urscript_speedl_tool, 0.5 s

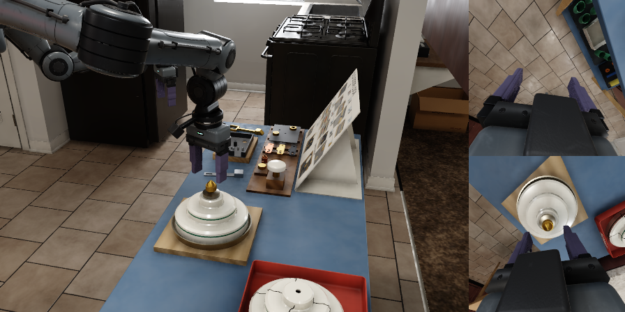R -55 511 923, 0 100 0, 79 0 -61, 65. L -244 555 1555, 0 100 0, 49 0 -87, 94. Base. Camera 684, 0 45 89, 100 -1 0

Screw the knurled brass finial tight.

speedl(in_tool([-0.116, -0.095, -0.080, -0.01, 0.00, 0.00]), a=5) # right
rq_move(51) # right
speedl(in_tool([0.000, 0.000, 0.000, 0.00, 0.00, 0.00]), a=5) # left
rq_move(0) # left
set_base([0.000, 0.000, 0.000])
